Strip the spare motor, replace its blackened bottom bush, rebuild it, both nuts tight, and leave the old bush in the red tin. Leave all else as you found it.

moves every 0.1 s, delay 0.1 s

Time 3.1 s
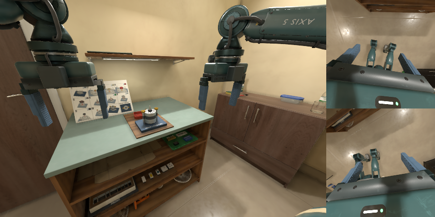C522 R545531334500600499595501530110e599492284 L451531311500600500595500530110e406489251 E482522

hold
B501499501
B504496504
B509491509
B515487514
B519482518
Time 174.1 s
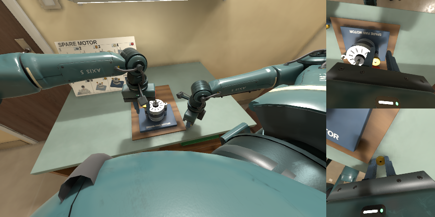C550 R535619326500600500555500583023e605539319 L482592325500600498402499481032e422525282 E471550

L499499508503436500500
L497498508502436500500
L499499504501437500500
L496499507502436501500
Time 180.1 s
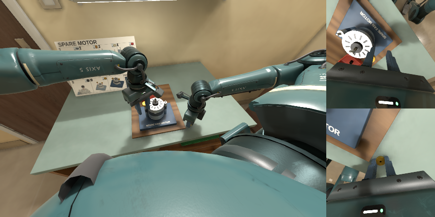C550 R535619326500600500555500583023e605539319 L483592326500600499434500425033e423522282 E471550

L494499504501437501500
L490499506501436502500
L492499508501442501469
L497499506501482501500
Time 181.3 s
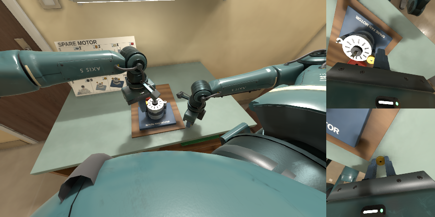C550 R535618326500600500555500583023e605539319 L482592327500600500410500457000e423524282 E471550

L500500500500562500500
L500501499500562500500
L500500500500562500500
L500500500499562500500
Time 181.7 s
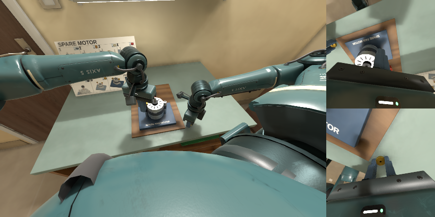C550 R535618326500600500555500583023e605539319 L482592327500600500410500543000e422526282 E471550

L500500500499562500500
L500501500500562500500
L500500500500562500500
L500500500500562500500
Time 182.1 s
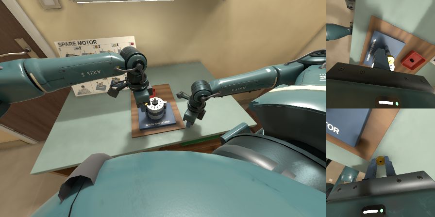C550 R535618326500600500555500583023e605539319 L482592327500600500477500597000e421529282 E471550

L500500500499561500500
L500501500499561500500
L500500500500562500500
L500500500500562500500
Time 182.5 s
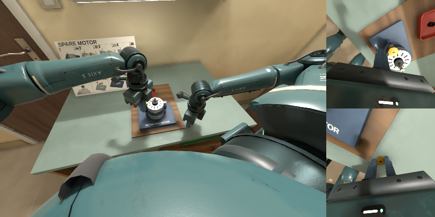C550 R535618326500600500555500583023e605539319 L482592327500600500552500585000e421531282 E471550

L500500500499562500500
L500501500499562500500
L500500500500562500500
L500500500500562500500
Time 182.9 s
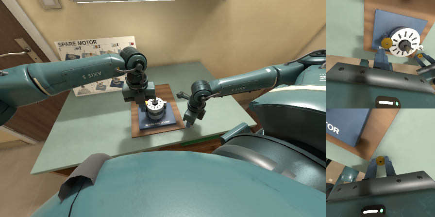C550 R535618326500600500555500583023e605539319 L482592327500600500600500502000e421532282 E471550

L500500500499559500500
L500500500499540500500
L500500500500516500500
hold
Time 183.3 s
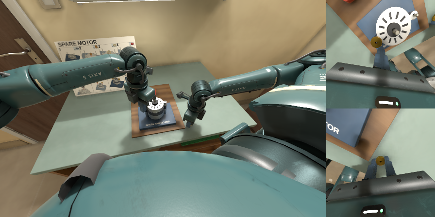C550 R535618326500600500555500583023e605539319 L482592327500600500579500438000e421533282 E471550

hold
L500500500500475500532
L500500500500450500500
L500500500501438500500
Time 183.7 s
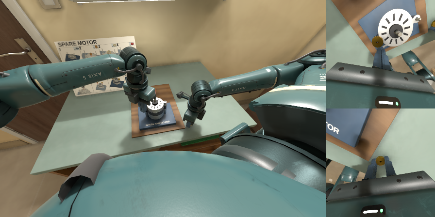C550 R535618326500600500555500583023e605539319 L482592327500600500590500457005e421533282 E471550

L500499500501438500500
L500499500500438500500e501493500
L500500500500437500500
L500500500500437500500
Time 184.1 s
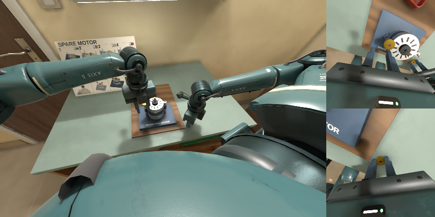C550 R535619326500600500555500583023e605539319 L482592327500600500590500544032e421531282 E471550

L500500500500438500500
L499499501500438500500
L495499503501437501500
L494499505502437501500
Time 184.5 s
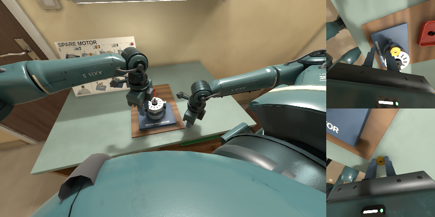C550 R535619326500600500555500583023e605539319 L483592326500600499523501597030e421530282 E471550

L496499506502436501500
L498499506501436501500
L498498506502437500500
L499498502502438500500
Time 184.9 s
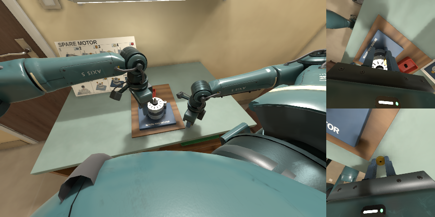C550 R535619326500600500555500583023e605539319 L482592327500600499437501578032e422528282 E471550

L500499500501446500468e501491499
L500500500500487500500
L500500500500533500500
L500500500500557500500
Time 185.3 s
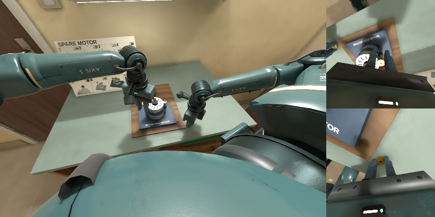C550 R535618326500600500555500583023e605539319 L482591327500600500410500544017e422526282 E471550

L500501500500562500500
L500501500499562500500
L500500500499563501500
L500500500500563500500
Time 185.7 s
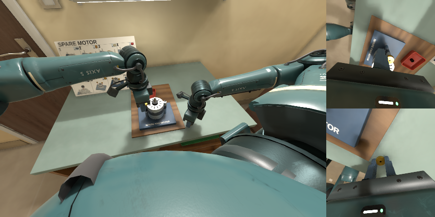C550 R535618326500600500555500583023e605539319 L482591327500600500477500597000e421528282 E471550

L500500500500562500500
L500500500500562500500
L500500500500562500500
L500501499499562500500
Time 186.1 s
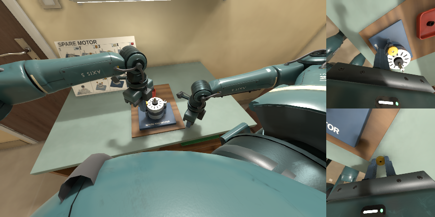C550 R535618326500600500555500583023e605539319 L482591327500600500562500578000e421530282 E471550

L500500500499563500500
L500500500500562500500
L500500500500562500500
L500501500500562500500
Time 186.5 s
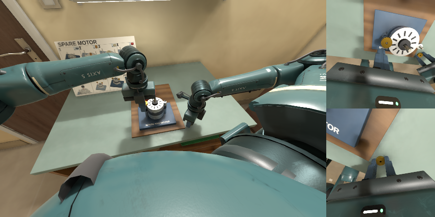C550 R535618326500600500555500583023e605539319 L482591327500600500599500511000e421532282 E471550

L500500500499558500500
L500500500500537500500
L500500500500515500500
hold
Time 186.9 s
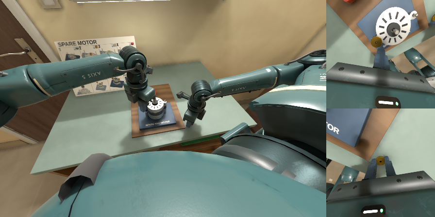C550 R535618326500600500555500583023e605539319 L482591327500600500579500438000e421533282 E471550

hold
L500500500500475500532
L500500500500450500500
L500500500500438500500
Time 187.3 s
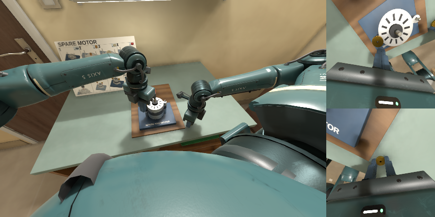C550 R535618326500600500555500583023e605539319 L482591327500600500590500457004e421533282 E471550

L500500500500437500500
L500500500500438500500
L500500500500438501500
L500499500500437501500e502492500
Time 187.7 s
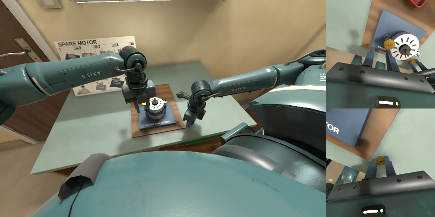C550 R535618326500600500555500583023e605539319 L482591327500600500590500544032e421532282 E471550

L500499500501437500500
L500499501501438500500
L496499503501437501500
L494499505501437501500
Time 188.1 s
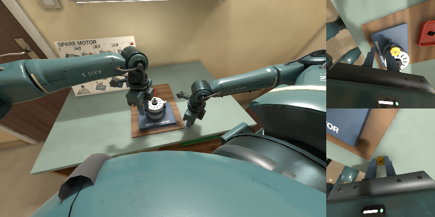C550 R535618326500600500555500583023e605539319 L483591326500600499533501594031e421529282 E471550

L496499506502437501500
L496499505502436501500
L492499506502435502500
L490499505501436502500
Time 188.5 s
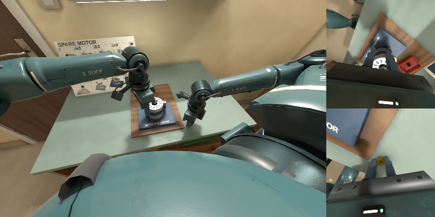C550 R534618326500600500555500583023e605539319 L484591326502600499438502579030e422528282 E471550

L494499503501445501468
L500500500501487500500
L501500500500532500500
L500500500500557500500
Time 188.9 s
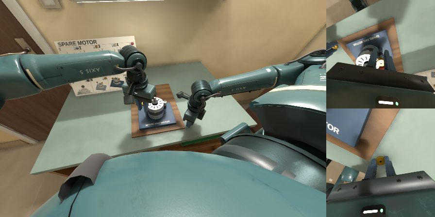C550 R535618326500600500555500583023e605539319 L482591327500600500410500544014e421526282 E471550

L500500500500562500500
L500500500500562500500
L500501500500562500500
L500500500500562500500
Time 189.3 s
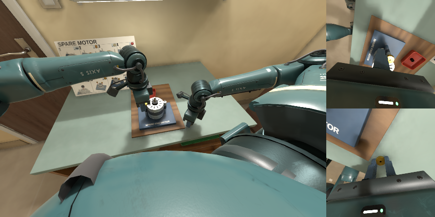C550 R535618326500600500555500583023e605539319 L482591327500600500477500597000e421528282 E471550

L500500500499563500500
L500500500499562500500
L500501500500562500500
L500500500500562500500
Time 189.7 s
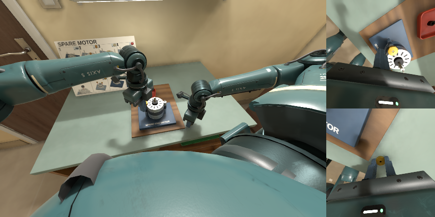C550 R535618326500600500555500583023e605539319 L482591327500600500562500578000e421530282 E471550

L500500500500563500500
L500500500500562500500
L500501500500562500500
L500501500500562500500
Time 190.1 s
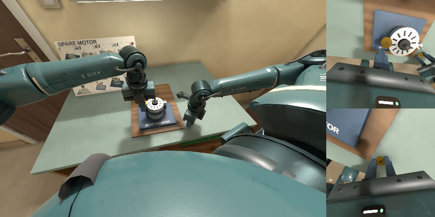C550 R535618326500600500555500583023e605539319 L482591327500600500600500500000e421532282 E471550

L500500500499558500500
L500500500500538500500
L500500500500515500500
hold
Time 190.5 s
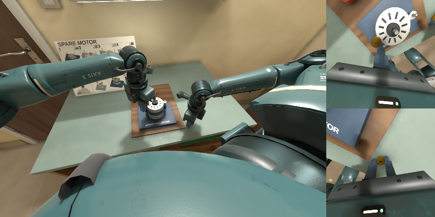C550 R535618326500600500555500583023e605539319 L482591327501600500578500438000e421533282 E471550

hold
L500499500500475500532
L500499500500450500500
L500500500500438500500
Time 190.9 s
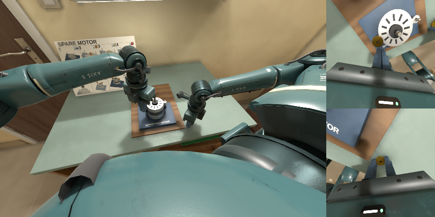C550 R535618326500600500555500583023e605539319 L482591327500600500585500448001e421533282 E471550

L500500500500438501500e500493499
L500500500500438501500
L500500500501438500500
L500500500501438500500
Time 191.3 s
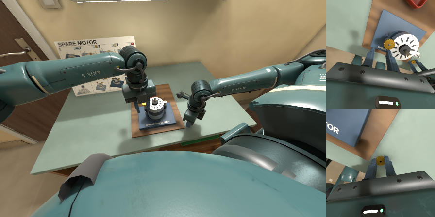C550 R535618326500600500555500583023e605539319 L482591327500600500590500544032e421531282 E471550

L500499500500438500500
L500499501500437500500
L495499503501437501500
L489499503501436502500
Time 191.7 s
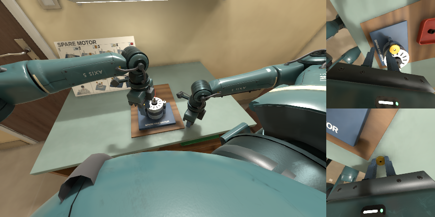C550 R534618326500600500555500583023e605539319 L484591326502600499524500597032e421530282 E471550

L489499503500435502500
L491499502500436502500
L496499502501437501500
L495500502501436502500
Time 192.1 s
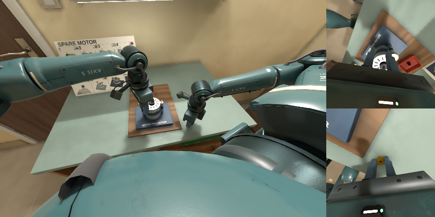C550 R535618326500600500555500583023e605539319 L483591326501600499438501579031e422528282 E471550

L494500502501444501469
L496500502500487501500
L500500500500533500500
L501500500500557500500
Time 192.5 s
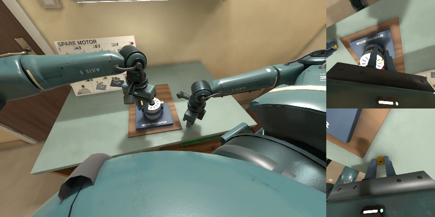C550 R535618326500600500555500583023e605539319 L482591327500600500407500537018e422527282 E471550

L500500500500562500500
L500500500499563500500
L500500500499562500500
L500501500500562500500
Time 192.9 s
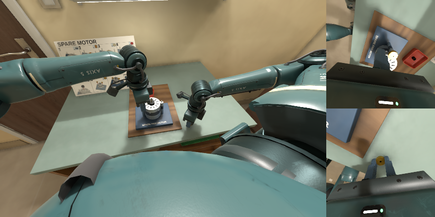C550 R535618326500600500555500583023e605539319 L482591327500600500478500598000e421529282 E471550

L500501500500562500500
L500500500500562500500
L500500500500562500500
L500500500500562500500
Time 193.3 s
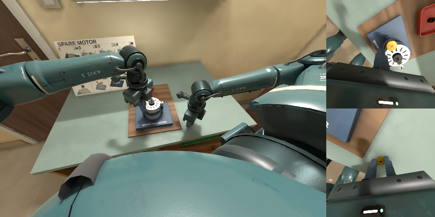C550 R535618326500600500555500583023e605539319 L482591327500600500562500578000e421531282 E471550

L500500500499563500500
L500500500499563500500
L500501499500562500500
L500500500500562500500
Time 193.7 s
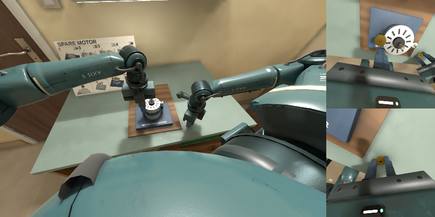C550 R535618326500600500555500583023e605539319 L482591327500600500600500500000e421532282 E471550

L500500500500558500500
L500500500500537500500
L500500500500515500500
hold
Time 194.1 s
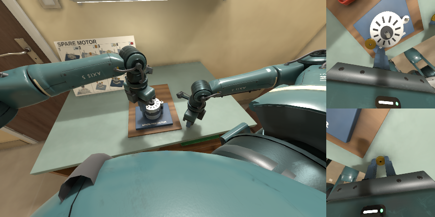C550 R535618326500600500555500583023e605539319 L482591327500600500579500438000e421533282 E471550

hold
L500500500500475500532
L500500500500450500500e501493500
L500500500500438500500
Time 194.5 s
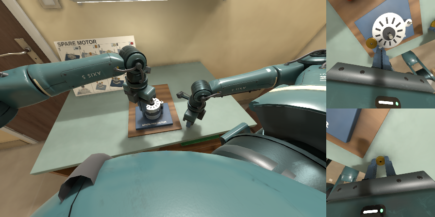C550 R535618326500600500555500583023e605539319 L482591327500600500590500457006e421533282 E471550

L500500500500438500500
L500500500500438500500
L500500500500438500500
L500500500500438500500
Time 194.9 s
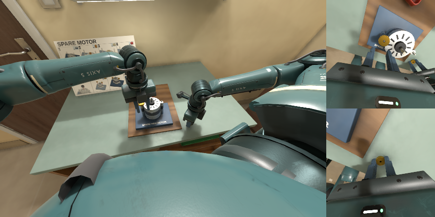C550 R535618326500600500555500583023e605539319 L482591327500600500594500534032e421530282 E471550

L500500500500438500500
L500500500501438500500
L500500500501438500500
L500500500500437500500
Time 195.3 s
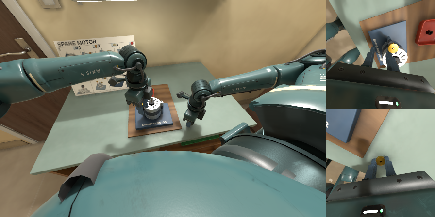C550 R535618326500600500555500583023e605539319 L482591327500600500533500595032e421529282 E471550

L496500500499437501500
L491500499499436502500
L489500499499436502500
L494500500500436501500
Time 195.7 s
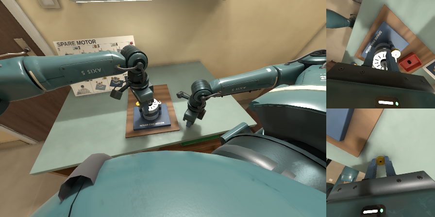C550 R534618326500600500555500583023e605539319 L483591327501600500448500585031e422528282 E471550

L496500501500444501469
L494501500500486502500
L497500500500532501500
L501500500500557500500
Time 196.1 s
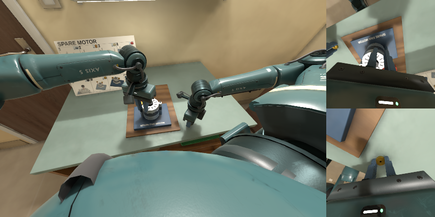C550 R535618326500600500555500583023e606539319 L482591327500600500407500538019e422526282 E471550

L501500500500562500500
L500501500500562500500
L500500500500562500500
L500500500499562500500
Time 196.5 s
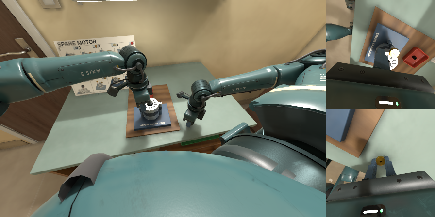C550 R535618326500600500555500583023e605539319 L482591327500600500478500598000e421528282 E471550

L500500500499562500500
L500501500500562500500
L500500500500562500500
L500500500500563500500
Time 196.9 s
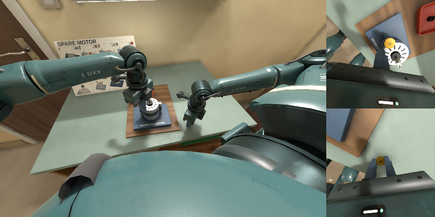C550 R535618326500600500555500583023e605539319 L482591327500600500553500585000e421530282 E471550

L500500500500562500500
L500501500500562500500
L500500500500562500500
L500500500499563500500
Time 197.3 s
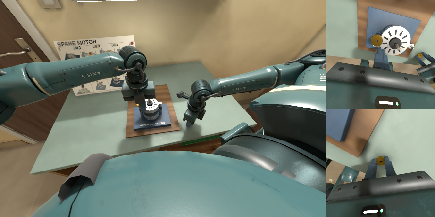C550 R535618326500600500555500583023e605539319 L482591327500600500600500500000e421532282 E471550

L499500500499558500500
L500500500500537500500
L500500500
L500500500500503500500
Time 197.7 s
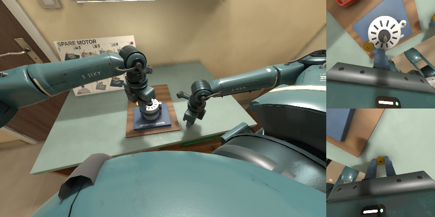C550 R535618326500600500555500583023e605539319 L482591327500600500579500438000e421533282 E471550

L500500500
hold
L500498500
L500488500
L499478501501497501500
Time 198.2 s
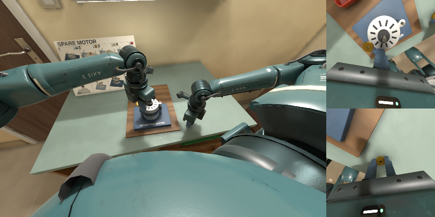C550 R535618326500600500555500583023e605539319 L482591327500600500578499438000e421533282 E471550

L498480502501487501500
L498490503500475500534
L497496505500461500500
L496498506500451500500
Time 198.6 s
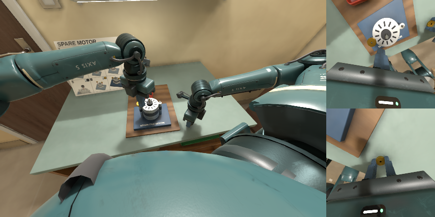C550 R535618326500600500555500583023e605539319 L481584328500600500588500453001e421529282 E471550

L496499506500447500500e500494499
L495500506500447500500e501495500
L495500507500446500500e500495499
L496501507501446500500
